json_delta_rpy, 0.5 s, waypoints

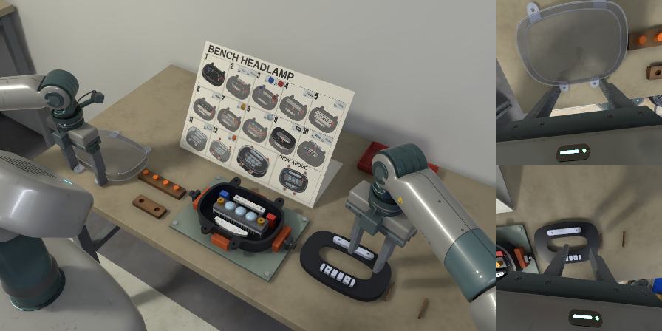R 551 -273 76, 0 1 -100, -15 -99 -1, 52. L 365 430 15, 0 -1 -100, 10 -99 1, 98. Camera -15 -396 840, 57 44 -70, 62 -78 2

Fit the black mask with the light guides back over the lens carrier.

{"right": {"position": {"x": 9.3, "y": -39.8, "z": -27.0}, "rotation": {"roll": -0.5, "pitch": -0.1, "yaw": 14.2}}, "left": {"position": {"x": 0.0, "y": 0.0, "z": 0.2}, "rotation": {"roll": 0.1, "pitch": -0.2, "yaw": 0.0}, "grip": 0.68}}
